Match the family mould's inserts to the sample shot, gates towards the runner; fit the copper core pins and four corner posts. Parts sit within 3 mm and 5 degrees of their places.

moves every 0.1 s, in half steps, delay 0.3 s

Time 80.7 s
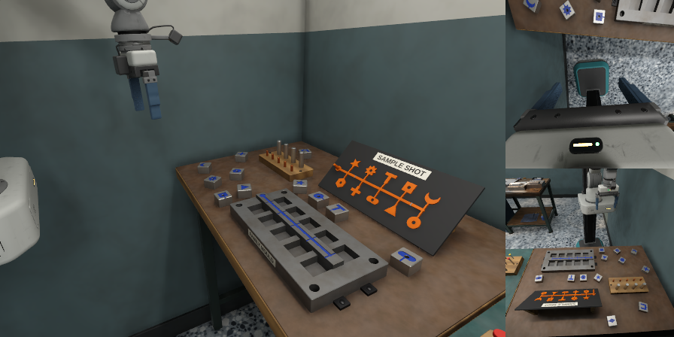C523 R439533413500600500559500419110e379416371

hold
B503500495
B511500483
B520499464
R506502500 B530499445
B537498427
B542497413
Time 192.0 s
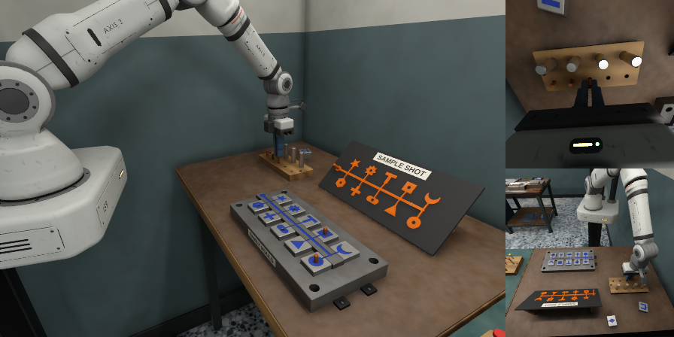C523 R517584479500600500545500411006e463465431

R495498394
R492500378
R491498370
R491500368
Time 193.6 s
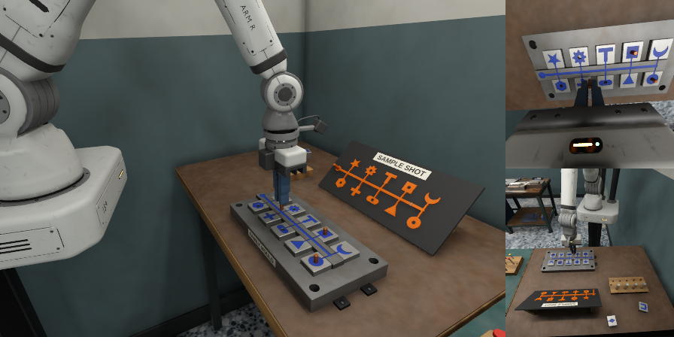C523 R511579384500600501545501411006e464440379

R500514498
R500506500
hold
hold
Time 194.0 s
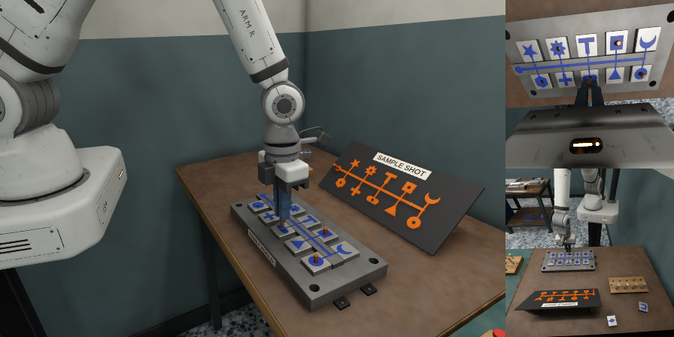C523 R511582379500600500545500411006e466441376

R500502502
R500506502
R500512500
R502516500
R500518500
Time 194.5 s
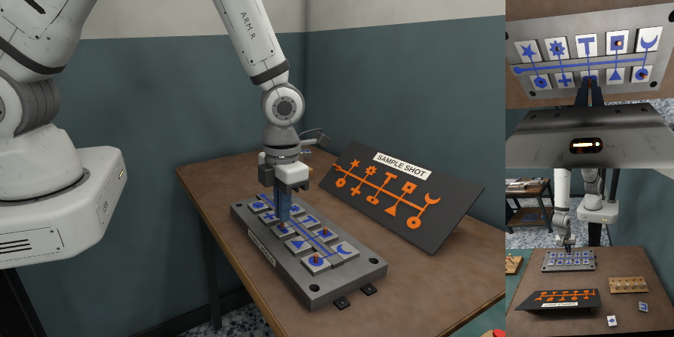C523 R511583379500600500545500411006e467442376

R500520500
R500516500
R500512500
hold
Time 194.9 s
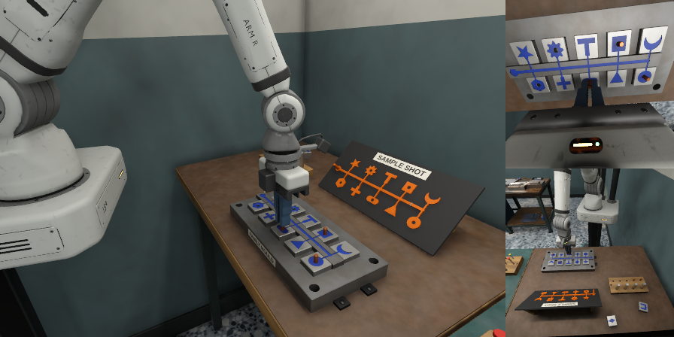C523 R511586379500600500545500411006e469444377

R500502500
hold
hold
R500502500500500500515
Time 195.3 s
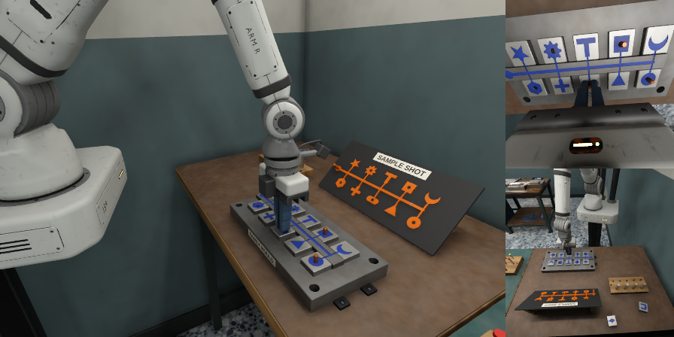C523 R511588379500600500545500411006e470445377

hold
hold
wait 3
R500488500
R500470500
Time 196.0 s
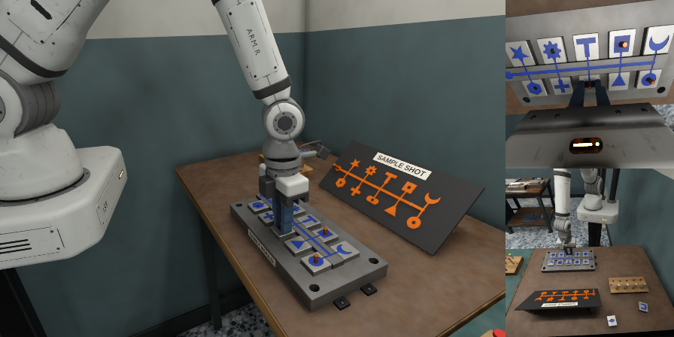C523 R511589379500600500545500411021e471446377

R498462500
R498466502
R499480516
R500490542
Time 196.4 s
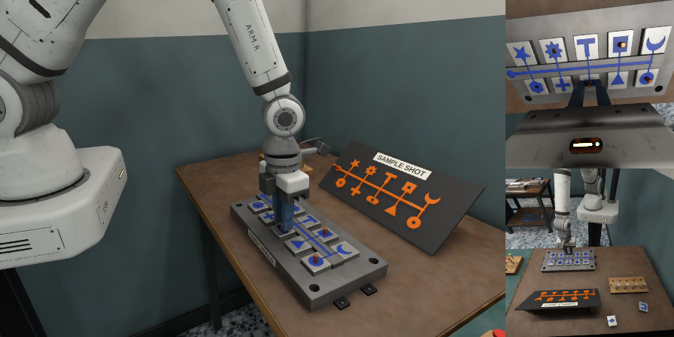C523 R511586379500600500545500411021e469444377

R500498574
R501500604
R502500622
R503498630
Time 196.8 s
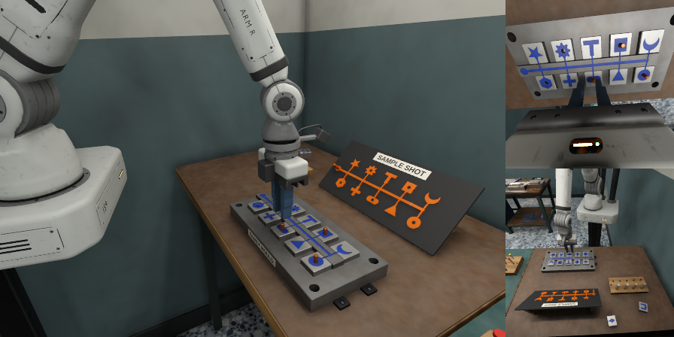C523 R511581385500600500545500411021e465441381

R501500630
R501500630
R503500628
R503498628
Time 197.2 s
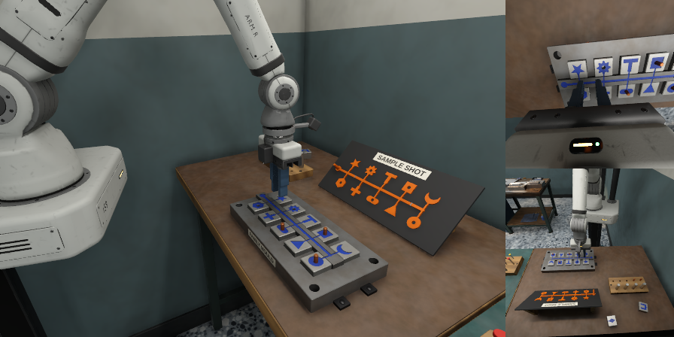C523 R511581410500600500545500411021e464443397

R501500628
R501498630
R501498630
R501500628
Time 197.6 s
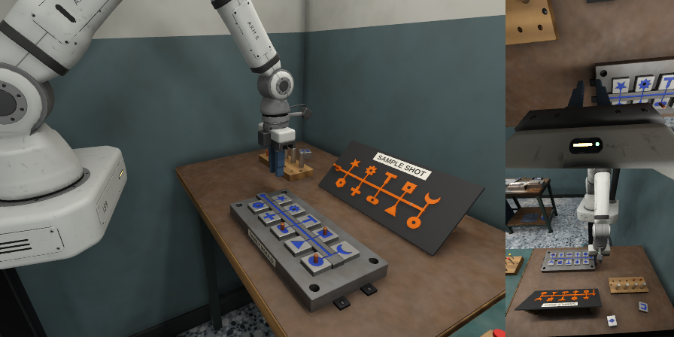C523 R512581434500600500545500411021e463447408

R503500628
R503500626
R502500612
R501504588
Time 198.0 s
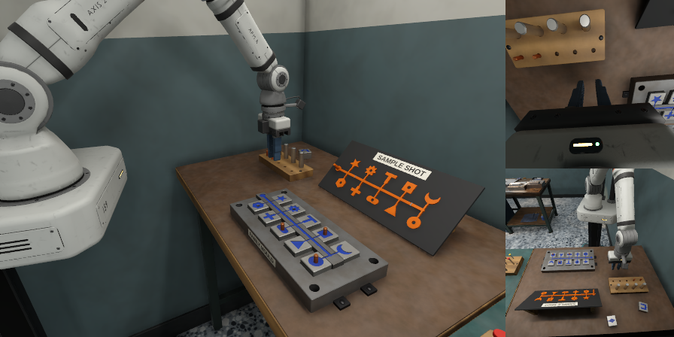C523 R512581461500600499545500411021e461454422

R501512556
R499520526
R498518506
R500508500
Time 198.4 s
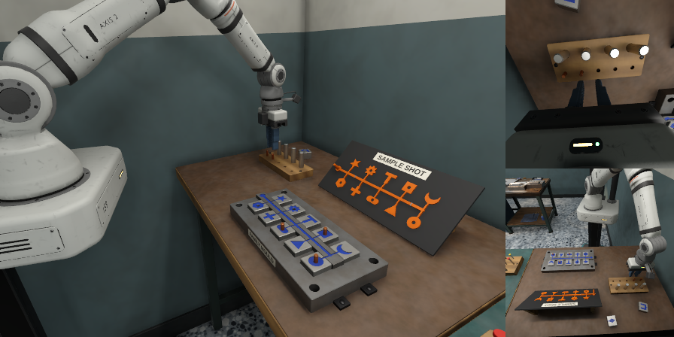C523 R512582486500600499545500411021e460466435

hold
hold
R500510500
R500522500
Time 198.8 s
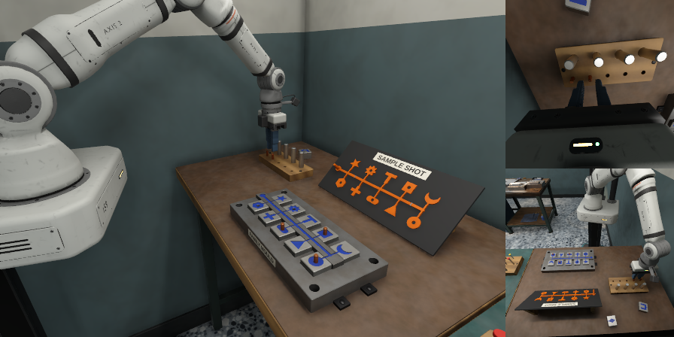C523 R512585488500600500545500411021e461468436

R502528500
R502524500
R500516500
R498510500500500500479
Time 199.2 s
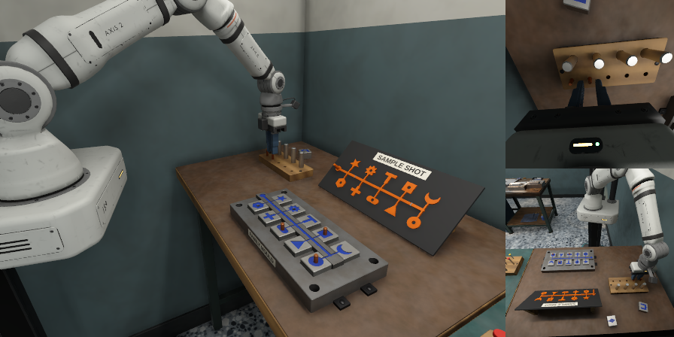C523 R512588488500600500545500411021e462470437

hold
hold
hold
R500500500
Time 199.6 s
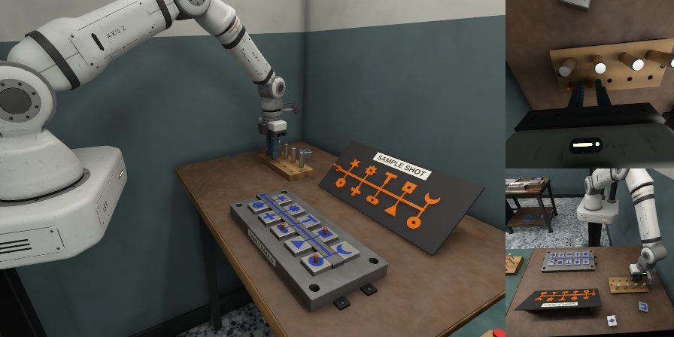C523 R512591488500600500545500411021e462472437

hold
R500496500
R500480500
R500462498
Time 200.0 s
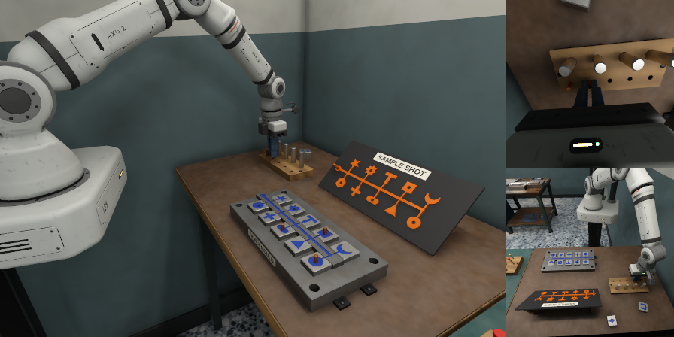C523 R512591488500600500545500411006e462472438

R500444494
R501440486
R502458462
R504482430
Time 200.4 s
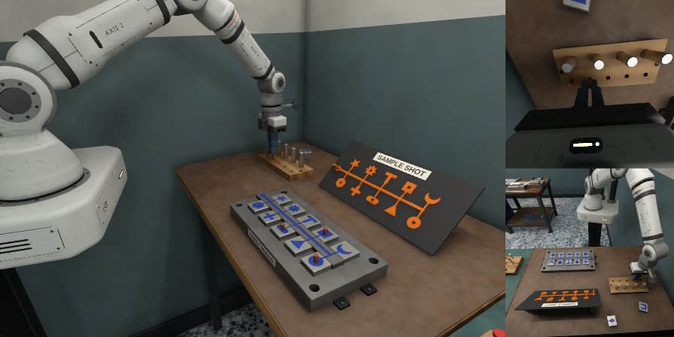C523 R512584488500600500545500411006e461467436

R509496399
R510498381
R510500375
R509500373
